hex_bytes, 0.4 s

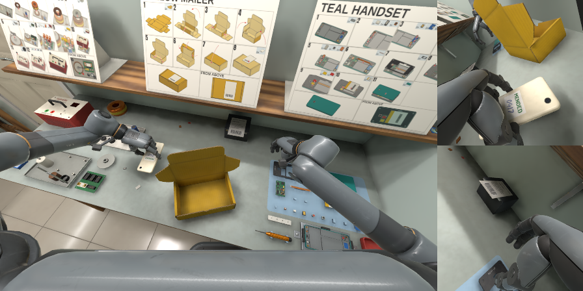R 241 558 341, 2 100 0, -16 1 99, 57, tips 17 10 123, 27 84 125, 6 84 125, -16 83 121. L -305 610 386, 14 99 -3, -99 15 9, 37, tips 17 -16 110, 28 -94 124, 6 -44 75, -13 -40 67. Base. Head 0 54. Camera 1470, 0 81 58, 100 0 0

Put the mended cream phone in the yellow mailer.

80080080080080080068780080080080080080080080080080080080076F78762B81378A54CC6E800800800800800800800800800800800800800800800800800
